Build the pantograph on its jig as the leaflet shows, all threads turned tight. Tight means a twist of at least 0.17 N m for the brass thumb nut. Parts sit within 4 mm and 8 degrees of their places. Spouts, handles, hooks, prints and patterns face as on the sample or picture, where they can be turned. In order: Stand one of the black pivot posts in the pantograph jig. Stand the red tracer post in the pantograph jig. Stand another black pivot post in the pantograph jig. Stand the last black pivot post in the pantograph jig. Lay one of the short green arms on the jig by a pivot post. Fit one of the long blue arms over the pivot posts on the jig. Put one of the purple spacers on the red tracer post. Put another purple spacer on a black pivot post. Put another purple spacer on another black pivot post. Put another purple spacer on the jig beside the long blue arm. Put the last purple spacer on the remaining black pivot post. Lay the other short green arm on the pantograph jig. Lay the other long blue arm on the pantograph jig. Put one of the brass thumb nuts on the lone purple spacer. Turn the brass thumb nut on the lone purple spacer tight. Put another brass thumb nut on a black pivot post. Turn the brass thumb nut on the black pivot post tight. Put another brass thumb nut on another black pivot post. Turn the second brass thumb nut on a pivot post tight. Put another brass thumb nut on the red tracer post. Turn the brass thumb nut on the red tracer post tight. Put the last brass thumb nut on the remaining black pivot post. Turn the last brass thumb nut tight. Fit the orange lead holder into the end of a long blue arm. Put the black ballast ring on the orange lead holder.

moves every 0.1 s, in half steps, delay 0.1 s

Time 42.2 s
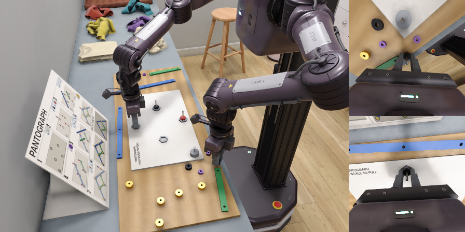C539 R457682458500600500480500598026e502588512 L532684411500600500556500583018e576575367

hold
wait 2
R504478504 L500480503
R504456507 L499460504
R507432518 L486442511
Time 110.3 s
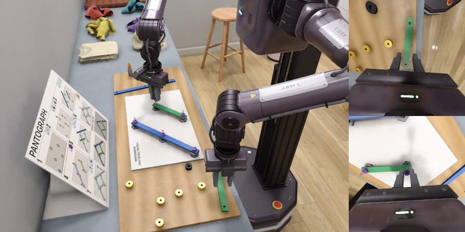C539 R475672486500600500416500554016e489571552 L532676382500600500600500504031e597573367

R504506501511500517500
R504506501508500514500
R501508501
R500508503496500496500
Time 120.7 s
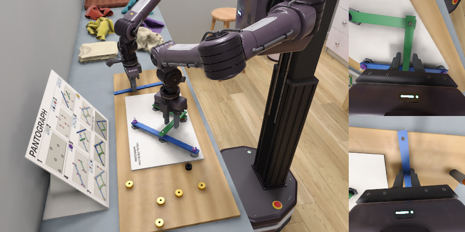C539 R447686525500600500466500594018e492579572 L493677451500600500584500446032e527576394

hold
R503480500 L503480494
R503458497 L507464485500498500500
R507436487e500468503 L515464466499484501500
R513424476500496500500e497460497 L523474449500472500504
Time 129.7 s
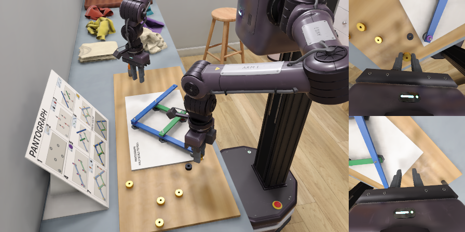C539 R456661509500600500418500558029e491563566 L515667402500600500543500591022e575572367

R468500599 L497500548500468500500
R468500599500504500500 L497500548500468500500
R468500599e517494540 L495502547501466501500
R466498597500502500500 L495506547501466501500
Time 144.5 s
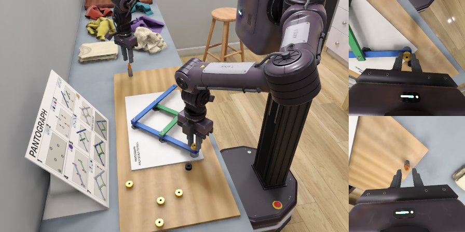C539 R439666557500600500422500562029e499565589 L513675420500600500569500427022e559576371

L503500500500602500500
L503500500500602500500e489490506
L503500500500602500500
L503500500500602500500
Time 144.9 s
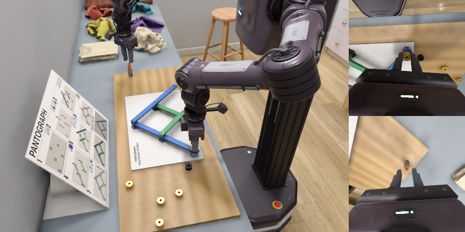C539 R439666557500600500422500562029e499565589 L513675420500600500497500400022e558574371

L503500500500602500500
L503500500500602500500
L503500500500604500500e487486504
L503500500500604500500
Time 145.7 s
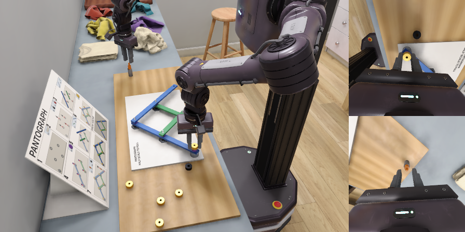C539 R439666557500600500422500562029e499565589 L513675420500600500400500503022e556570372

L503500500500520500500
hold
hold
L503500500500500500510
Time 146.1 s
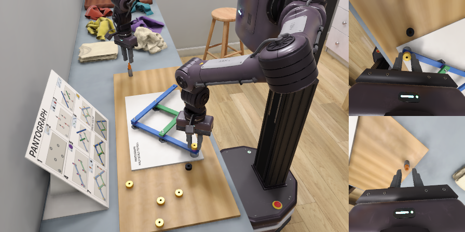C539 R439666557500600500422500562029e499565589 L513675420500600500404500530022e556570372

L503500500500500500509
hold
hold
L500498500500492500500
L500498500500456500500e494500503
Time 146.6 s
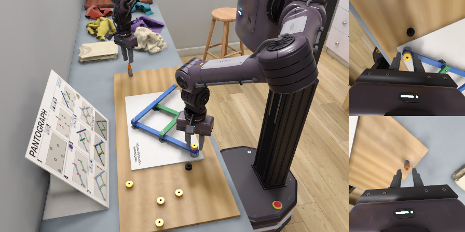C539 R439666557500600500422500562029e499565589 L513675420500600500405500530031e556570372

L500498500499418501500
L501498501499400501500
L503500500500398500500
Re497502494 L501498499500398500500e500506500
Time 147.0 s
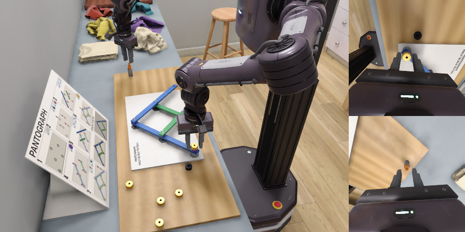C539 R439666557500600500422500562029e499564589 L513675420500600500403500478031e556571372

L503498500500396500500
L501498501500398500500
L503500500500398500500
L503500500499398501500e497508503
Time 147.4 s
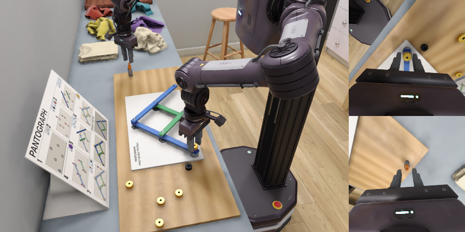C539 R439666557500600500422500562029e499564589 L513675420500600500447500415031e558573371

L503500500499398501500
L501498501500398500500
L501498499500396500500
L500498500500396500500e497502500
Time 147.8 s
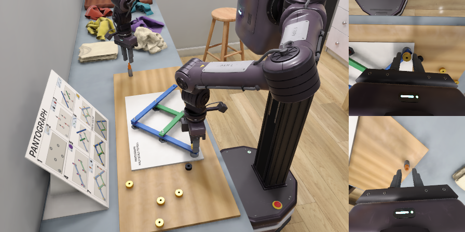C539 R439666557500600500422500562029e499564589 L513675420500600500522500402031e558575371

L501500501500398500500
L501500501500400500500
L503498500500398500500
L503498500500396500500
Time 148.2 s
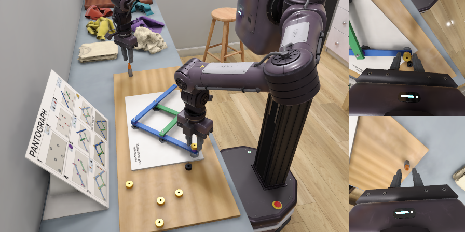C539 R439666557500600500422500562029e499564589 L513675420500600500585500447031e559576371

L503500500500398500500e494502503
L501500499500398500500
L501498501499398501500
L503498500500398500500
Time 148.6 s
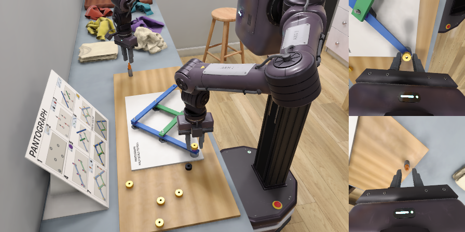C539 R439666557500600500422500562029e499565589 L513675420500600500598500522031e560578371

L503498500500398500500
L503500500500396500500
L501500501500398500500e496502501
L501500501500398500500
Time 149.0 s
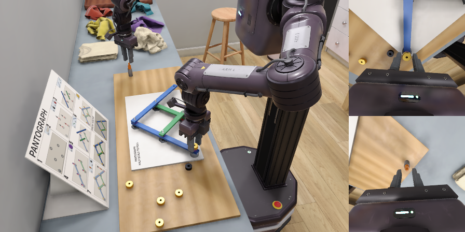C539 R439666557500600500422500562029e499565589 L513675420500600500553500585031e561580371

L500498500500398500500
L503498500500398500500
L503498500500404500500
L501500501500440500500
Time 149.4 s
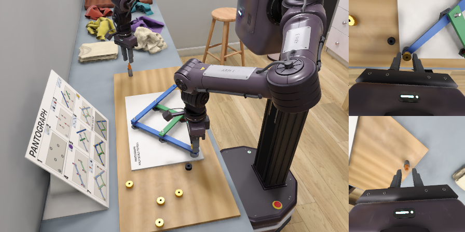C539 R439666557500600500422500562029e499564589 L513675420500600500478500598031e561581371

L503500500500480500500
hold
L500498500500500500469
hold
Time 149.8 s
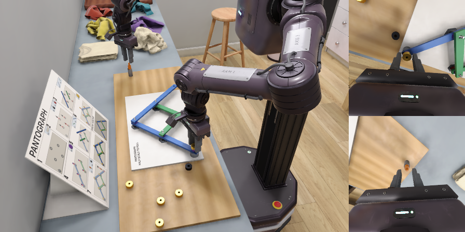C539 R439666557500600500422500562029e499564589 L513675420500600500453500588031e561582371

hold
hold
hold
hold
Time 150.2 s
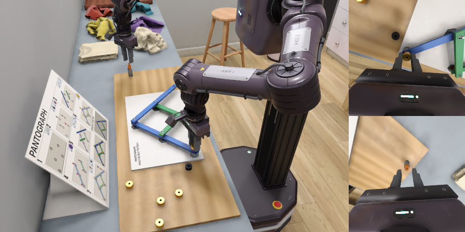C539 R439666557500600500422500562029e499564589 L513675420500600500453501588022e561582371

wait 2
L503498500501544501500e496492501
L503500500501588501500
L503500500500602500500
L503500500500602500500
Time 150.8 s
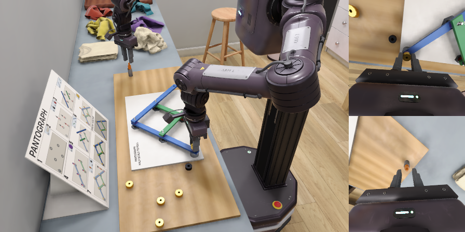C539 R439666557500600500422500562029e499564589 L513675420500600500484500599022e561581371

L503500500500602500500e493492501
L503500500500602500500
L503500500500602500500
L503498500501602499500
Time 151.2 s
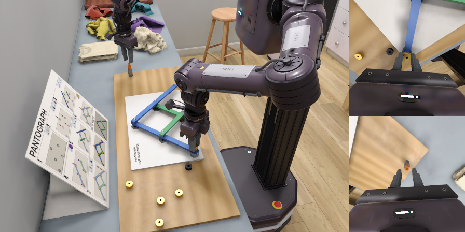C539 R439666557500600500422500562029e499564589 L513675420500600499558500581022e560579371

L503498500501602499500e491492503
L503500500500604500500
L503500500500604500500
L503500500501602499500e491492503
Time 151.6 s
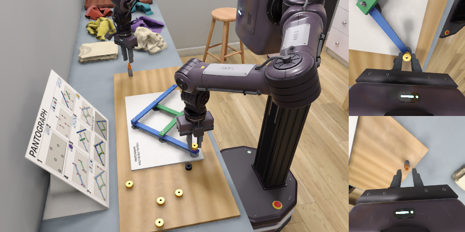C539 R439666557500600500422500562029e499564589 L513675420500600500599501516022e560578371

L503500500500602500500
L503500500500602500500
L503500500500602500500
L503500500500602500500e489492506
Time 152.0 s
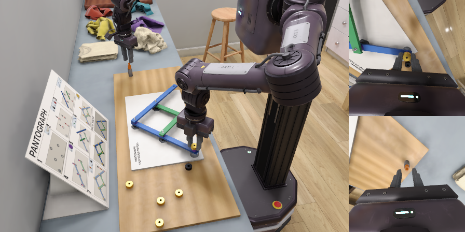C539 R439666557500600500422500562029e499564589 L513675420499600500575500434022e559576371

L503500500499602499500
L503498500499602499500
L503498500500604500500
L503500500500604500500e489490506
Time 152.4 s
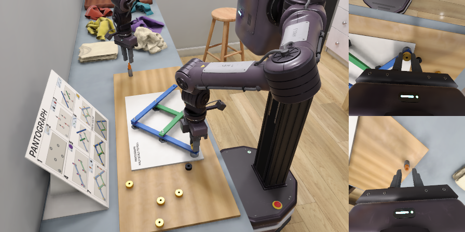C539 R439666557500600500422500562029e499565589 L513676420500600500517500401022e559575371

L503498500500602500500
L503498500500602500500
L501498501500602500500
L501498501500602500500e486488505
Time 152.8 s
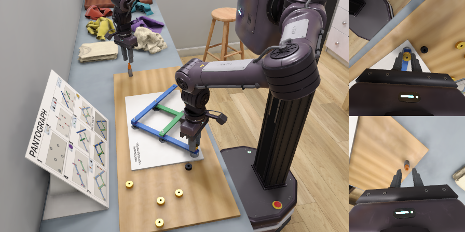C539 R439666557500600500422500562029e499564589 L513676420500600501434500425022e558573371

L501500501500602500500
L503500500500602500500
L503500500500604500500
L503498500500596500500e490490504
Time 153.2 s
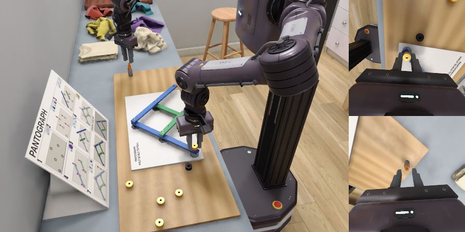C539 R439666557500600500422500562029e499564589 L513676420500600500401500483022e557571372

L503498500500558500500
L503498500500520500500
hold
hold
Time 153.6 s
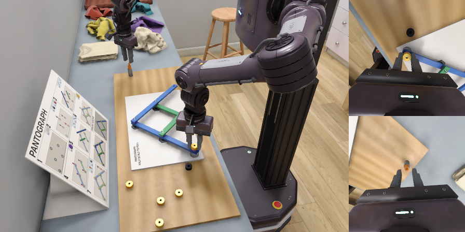C539 R439666557500600500422500562029e499564589 L513676420500600500404500529022e556570372

L503498500500500500510
L503498500500500500509
hold
hold
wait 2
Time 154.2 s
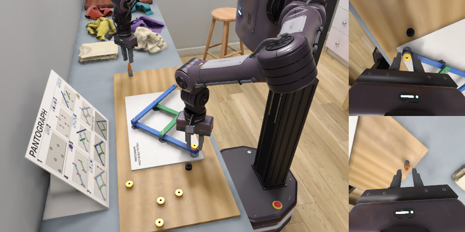C539 R439666557500600500422500562029e499564589 L513676420501600500404501530031e556570372

L500500500500492500500
L501500501499456501500
L501500501499418501500
Re496504493 L503498500500402500500e500506500
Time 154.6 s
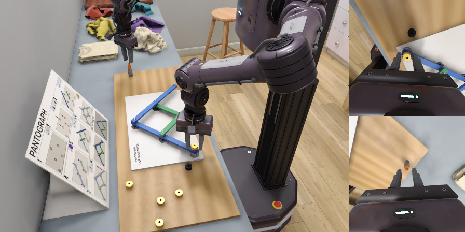C539 R439666557500600500422500562029e499564589 L513676420500600500401500515031e556570372

L503498500501398501500
L500498500501396501500
L501500501500396500500
L503500500500398500500e497508503
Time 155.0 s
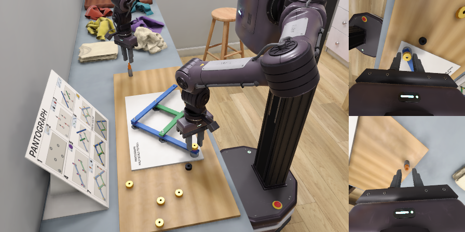C539 R439666557500600500422500562029e499564589 L513676420500600501419500442031e557572371

L503498500500398500500
L500498500500398500500
L501500501500398500500
L503500500500398500500e497502500
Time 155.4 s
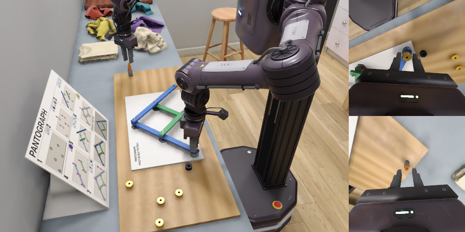C539 R439666557500600500422500562029e499565589 L513676420500600500483500401031e558574371

L503498500500398500500
L501498501500398500500
L503498500499398499500
L501498499500398500500
